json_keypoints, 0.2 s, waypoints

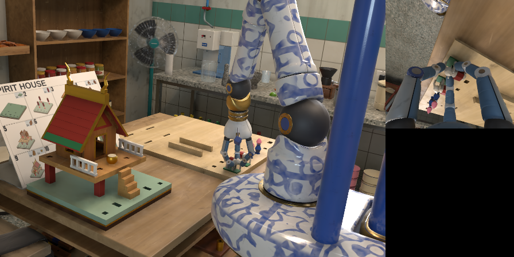R 326 -253 57, -3 -15 -99, 100 -5 -2, 23, tips 0 -19 146, 17 10 147, -17 10 147. Base. Camera -202 898 555, 50 -81 -30, -84 -54 8
{"arm": {"points": [329.0, -235.1, 175.8, 304.1, -252.2, 57.7, 346.9, -254.3, 56.8], "thumb": [0.0, -18.8, 146.4], "index": [17.4, 9.5, 146.8], "middle": [-16.8, 10.1, 146.6]}, "base": [0.0, 0.0, 0.000]}

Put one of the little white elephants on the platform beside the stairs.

{"arm": {"points": [329.3, -234.2, 191.0, 312.2, -251.9, 72.8, 339.5, -253.3, 72.2], "thumb": [0.0, -12.8, 143.4], "index": [8.9, 5.9, 143.1], "middle": [-9.0, 5.4, 142.8]}, "base": [0.0, -0.1, 0.000]}
